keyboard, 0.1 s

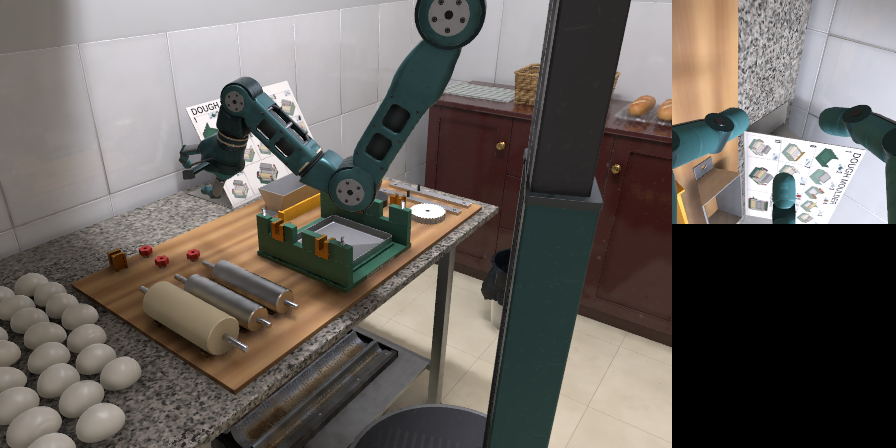R -291 429 1127, -54 56 62, -14 -79 59, 58, tips 0 -37 153, 32 19 153, -32 19 153. Base. Camera 644, -1 44 90, 100 1 0

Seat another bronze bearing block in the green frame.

> a16 r8 s9 k5 e6 j1
